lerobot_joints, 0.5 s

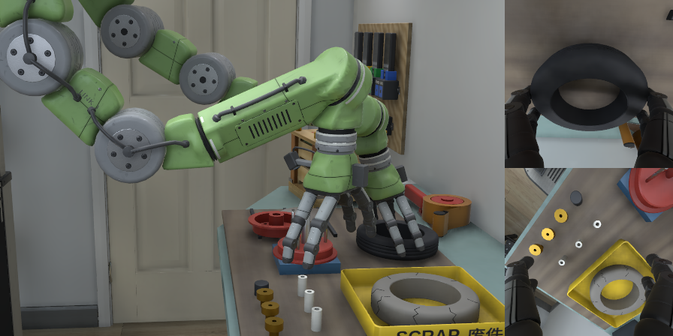R joints 1 -1 33 82 118 151 72, 495 -206 118, 0 1 -100, 72 70 1, 126, tips 19 -86 139, 18 88 138, -18 88 138, -18 -88 138. L joints -15 36 12 37 17 -78 -52, 691 56 41, 32 0 -95, 1 100 0, 126, tips 19 82 141, 18 -81 141, -18 -82 142, -18 83 141. Torso joints 824. Base. Camera 275 -1089 442, 11 97 -22, 99 -11 1
{"right_j1.pos": 1.4, "right_j2.pos": -0.9, "right_j3.pos": 33.3, "right_j4.pos": 81.7, "right_j5.pos": 117.9, "right_j6.pos": 151.0, "right_j7.pos": 72.0, "right_grip.pos": 100, "right_thumb_x.pos": 18.6, "right_thumb_y.pos": -86.0, "right_thumb_z.pos": 139.5, "right_index_x.pos": 18.4, "right_index_y.pos": 88.0, "right_index_z.pos": 137.7, "right_middle_x.pos": -18.4, "right_middle_y.pos": 88.4, "right_middle_z.pos": 137.8, "right_ring_x.pos": -18.4, "right_ring_y.pos": -88.1, "right_ring_z.pos": 138.0, "left_j1.pos": -14.9, "left_j2.pos": 35.7, "left_j3.pos": 12.0, "left_j4.pos": 36.6, "left_j5.pos": 17.2, "left_j6.pos": -78.4, "left_j7.pos": -52.1, "left_grip.pos": 100, "left_thumb_x.pos": 19.0, "left_thumb_y.pos": 82.0, "left_thumb_z.pos": 141.1, "left_index_x.pos": 18.4, "left_index_y.pos": -81.3, "left_index_z.pos": 141.0, "left_middle_x.pos": -18.4, "left_middle_y.pos": -82.2, "left_middle_z.pos": 141.7, "left_ring_x.pos": -18.4, "left_ring_y.pos": 83.0, "left_ring_z.pos": 141.0, "t1.pos": 824.0, "forward.pos": 0.0, "left.pos": 0.0, "turn_left.pos": 0.0}

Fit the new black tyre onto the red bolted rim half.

{"right_j1.pos": 1.5, "right_j2.pos": -1.3, "right_j3.pos": 33.6, "right_j4.pos": 81.9, "right_j5.pos": 117.7, "right_j6.pos": 151.2, "right_j7.pos": 71.8, "right_grip.pos": 96, "right_thumb_x.pos": 18.6, "right_thumb_y.pos": -69.3, "right_thumb_z.pos": 146.8, "right_index_x.pos": 18.4, "right_index_y.pos": 66.6, "right_index_z.pos": 146.5, "right_middle_x.pos": -18.4, "right_middle_y.pos": 66.0, "right_middle_z.pos": 146.4, "right_ring_x.pos": -18.4, "right_ring_y.pos": -65.8, "right_ring_z.pos": 146.8, "left_j1.pos": -18.1, "left_j2.pos": 16.4, "left_j3.pos": 33.2, "left_j4.pos": 54.3, "left_j5.pos": 27.0, "left_j6.pos": -104.0, "left_j7.pos": -40.3, "left_grip.pos": 100, "left_thumb_x.pos": 17.0, "left_thumb_y.pos": 45.0, "left_thumb_z.pos": 150.1, "left_index_x.pos": 19.4, "left_index_y.pos": -26.3, "left_index_z.pos": 150.0, "left_middle_x.pos": -17.4, "left_middle_y.pos": -23.3, "left_middle_z.pos": 149.6, "left_ring_x.pos": -17.4, "left_ring_y.pos": 26.1, "left_ring_z.pos": 149.9, "t1.pos": 824.3, "forward.pos": 0.1, "left.pos": 0.1, "turn_left.pos": 0.0}
